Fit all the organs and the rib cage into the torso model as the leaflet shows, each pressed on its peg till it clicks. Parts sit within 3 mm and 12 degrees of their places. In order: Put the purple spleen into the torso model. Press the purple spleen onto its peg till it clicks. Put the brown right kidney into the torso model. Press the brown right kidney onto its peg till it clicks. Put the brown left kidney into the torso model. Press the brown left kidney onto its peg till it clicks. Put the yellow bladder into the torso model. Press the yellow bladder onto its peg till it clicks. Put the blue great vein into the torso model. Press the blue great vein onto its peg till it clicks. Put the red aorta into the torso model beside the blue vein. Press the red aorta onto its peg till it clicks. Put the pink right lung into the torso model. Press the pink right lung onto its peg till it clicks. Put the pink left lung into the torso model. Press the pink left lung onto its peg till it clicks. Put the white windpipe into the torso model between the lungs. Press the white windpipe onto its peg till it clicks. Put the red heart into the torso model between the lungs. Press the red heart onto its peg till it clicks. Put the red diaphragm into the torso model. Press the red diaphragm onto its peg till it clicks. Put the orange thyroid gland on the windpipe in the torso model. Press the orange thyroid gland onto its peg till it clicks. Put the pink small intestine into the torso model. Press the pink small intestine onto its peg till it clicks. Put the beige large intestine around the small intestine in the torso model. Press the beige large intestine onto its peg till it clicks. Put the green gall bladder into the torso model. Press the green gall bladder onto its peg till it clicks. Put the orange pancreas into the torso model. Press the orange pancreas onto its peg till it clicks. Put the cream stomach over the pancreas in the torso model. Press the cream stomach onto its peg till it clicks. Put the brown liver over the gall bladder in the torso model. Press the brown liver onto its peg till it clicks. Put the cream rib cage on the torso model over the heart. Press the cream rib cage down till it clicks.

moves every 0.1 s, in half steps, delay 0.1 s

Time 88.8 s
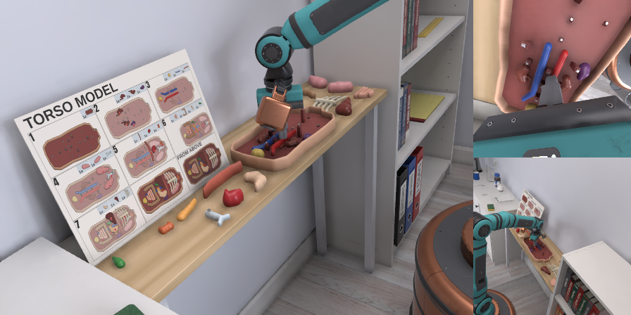C528 R512629509500600500600500496000

hold
R503480500
R506456502502498501500
R521418509502490501500
R543398516500480500500
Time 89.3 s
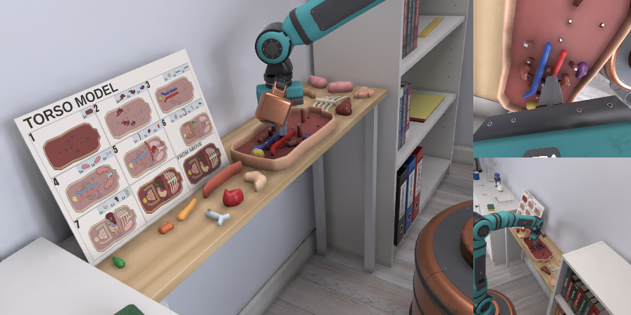C528 R513623510500600500600500498000

R578404530500464500500
R608432543500450500510
R633464554500440500509
R641488556501436498530
R640514554501436498500
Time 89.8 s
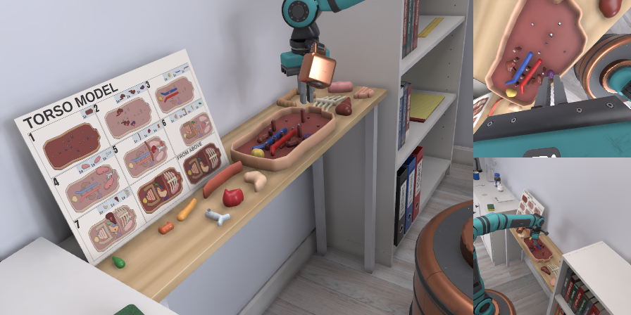C528 R535610519499600499594501534012

R631536550502440497533
R601560540501454498500
R568574527501470498500
R535570514501486498500
R518552506501494498500
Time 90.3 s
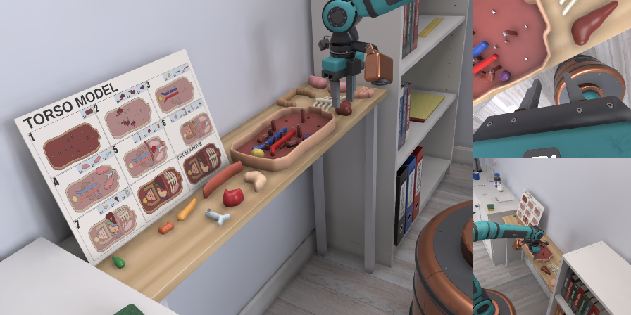C528 R555620527499600499578501562045

R507528500501498498500
R503510500
hold
hold
R501516498
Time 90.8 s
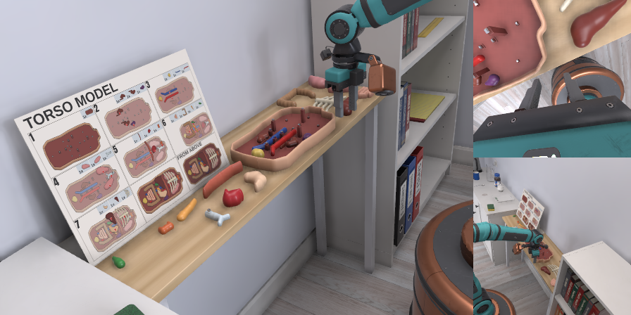C528 R556625527500600500577500563045

R501532498
R501544498
R500538500
R498522503
R494508505
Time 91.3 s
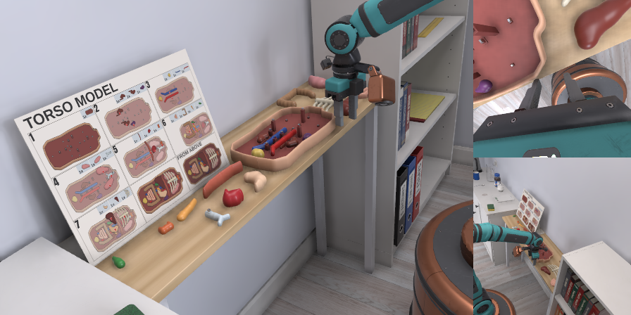C528 R556632527500600500577500563045

R492496507
R490494507
R491492508
R487494510
R487492510
